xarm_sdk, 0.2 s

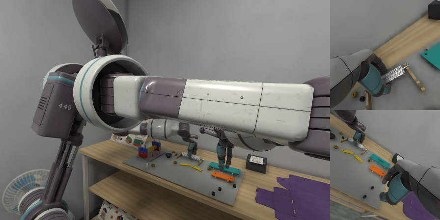R 528 -355 177, 0 0 -100, 99 15 0, 29, tips 21 33 153, 30 83 155, 6 82 154. L 793 -6 41, 0 0 -100, -99 -17 0, 44, tips 21 -26 153, 30 -90 155, 6 -90 154. Camera -242 -659 550, 73 67 -14, 68 -73 4
right.set_servo_cartesian([527.8, -355.2, 176.6, -179.7, -0.2, 98.7])
right.set_gripper_position(209)
right.move_thumb(21.2, 33.1, 153.1)
right.move_index(30.3, 83.1, 154.9)
right.move_middle(5.7, 82.5, 154.3)
left.set_servo_cartesian([792.6, -5.8, 40.5, -179.9, 0.0, -80.5])
left.set_gripper_position(312)
left.move_thumb(20.9, -26.1, 152.9)
left.move_index(30.0, -89.9, 154.8)
left.move_middle(6.1, -90.4, 154.5)

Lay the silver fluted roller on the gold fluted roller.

right.set_servo_cartesian([527.9, -355.2, 176.4, -179.7, -0.2, 98.7])
right.set_gripper_position(208)
right.move_thumb(21.1, 33.3, 153.0)
right.move_index(30.3, 83.6, 155.0)
right.move_middle(5.7, 82.4, 154.3)
left.set_servo_cartesian([792.6, -5.6, 40.3, -179.9, 0.0, -80.5])
left.set_gripper_position(248)
left.move_thumb(20.9, -31.1, 152.9)
left.move_index(30.0, -83.9, 154.8)
left.move_middle(6.0, -85.4, 154.5)
